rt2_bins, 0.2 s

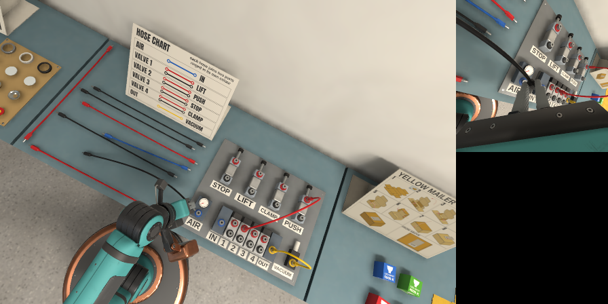R 422 16 161, 53 -20 -83, 73 -40 56, 14. Base. Camera 369 -26 961, 33 9 -94, 68 -72 17

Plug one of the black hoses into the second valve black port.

0 130 112 132 154 119 114 255 128 128 128
